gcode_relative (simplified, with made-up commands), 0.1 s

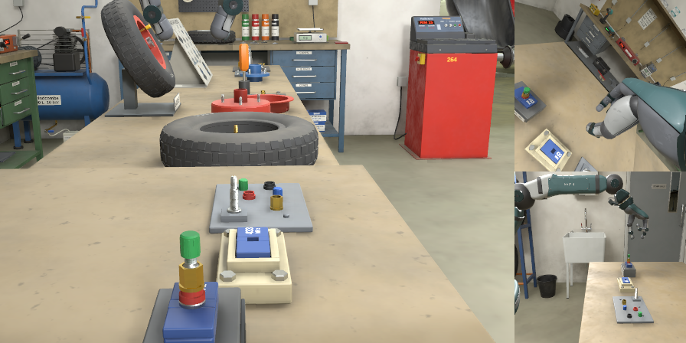R 673 -143 231, 0 -3 -100, 98 -21 0, 17, tips 15 24 124, 15 68 125, 6 44 74. Camera 787 335 240, -32 -91 -26, -94 34 -1

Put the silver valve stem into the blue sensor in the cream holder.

G91 G1 X-6.4 Y-17.1 Z-14.5 A-0.1 B-0.5 C-1.7 S12.2
M100 (thumb) 0.0 9.3 -1.9
M100 (index) 1.1 -9.2 -1.9
M100 (middle) 0.0 -0.1 -1.0
